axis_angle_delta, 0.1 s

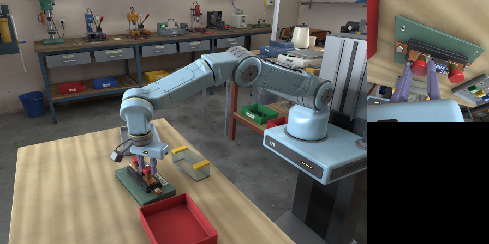R 753 31 929, 0 1 -100, 66 -75 -1, 28. Base. Camera 946 729 1399, -38 -82 -42, -90 43 -2

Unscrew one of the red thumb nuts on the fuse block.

position: 0.3 0.4 0.2; rotation: 0.01 -0.01 1.00 26.3; gripper: 0.0
base: 0.0 0.0 0.0
